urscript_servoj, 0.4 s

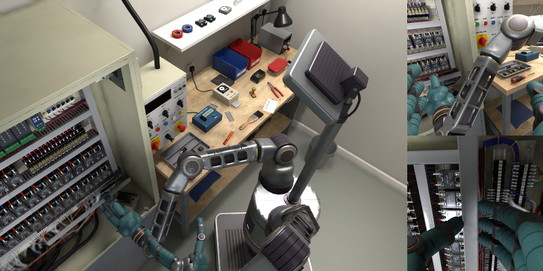R joints -11 86 22 70 38 -108 132, 931 -37 229, 71 -70 10, 7 -7 -99, 26, tips 0 -37 231, 37 16 234, 0 17 234, -37 17 235. L joints 21 23 -19 121 68 86 -71, 571 204 400, 35 -93 -8, -93 -34 -12, 202, tips 0 120 232, 37 -117 234, 0 -117 234, -37 -117 234. Torso joints 22. Camera 514 712 1666, -5 -63 -77, -100 4 3
servoj([-0.1879, 1.5059, 0.3793, 1.2255, 0.6564, -1.8901, 2.2999]) # right
rq_move(222) # right
set_thumb([0.000, -0.037, 0.231]) # right
set_index([0.037, 0.016, 0.234]) # right
set_middle([0.000, 0.017, 0.234]) # right
set_ring([-0.037, 0.017, 0.235]) # right
servoj([0.3658, 0.4040, -0.3297, 2.1082, 1.1889, 1.5035, -1.2425]) # left
rq_move(0) # left
set_thumb([0.000, 0.120, 0.232]) # left
set_index([0.037, -0.117, 0.234]) # left
set_middle([0.000, -0.117, 0.234]) # left
set_ring([-0.037, -0.117, 0.234]) # left
set_torso([0.022])

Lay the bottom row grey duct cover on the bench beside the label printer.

servoj([-0.1994, 1.5113, 0.3847, 1.2199, 0.6646, -1.9104, 2.2972]) # right
rq_move(242) # right
set_thumb([0.000, -0.006, 0.220]) # right
set_index([0.037, -0.001, 0.227]) # right
set_middle([0.000, 0.000, 0.227]) # right
set_ring([-0.037, -0.001, 0.226]) # right
servoj([0.3647, 0.4026, -0.3294, 2.1102, 1.1911, 1.5007, -1.2427]) # left
